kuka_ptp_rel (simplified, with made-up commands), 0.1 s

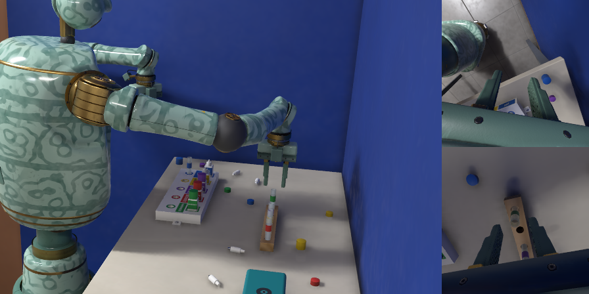R joints 80 31 -77 67 111 -110 17, 582 -240 109, 0 0 -100, 79 -61 0, 40. L joints 88 66 -82 120 124 -113 13, 401 301 176, 0 1 -100, 98 21 0, 40. Torso joints 371. Base. Camera -371 -1536 731, 48 82 -31, 87 -49 5

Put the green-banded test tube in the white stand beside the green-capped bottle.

R: PTP_REL {A1 -0.28, A2 -0.14, A3 0.04, A4 -0.32, A5 -0.39, A6 0.36, A7 -0.36}
